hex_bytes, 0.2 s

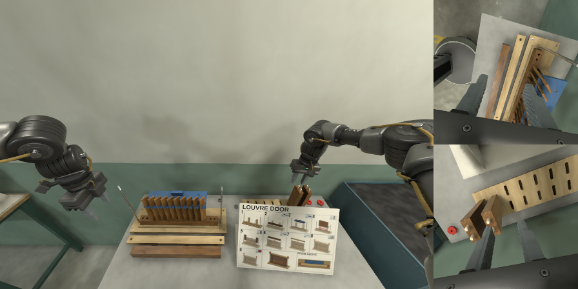R 406 557 494, -1 100 0, -99 -1 13, 34. L -392 451 282, 0 100 0, -2 0 100, 52. Base. Camera 835, 0 56 83, 100 0 0

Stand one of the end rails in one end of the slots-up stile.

7A27108668087F9718B0E800800800800800800871800800800
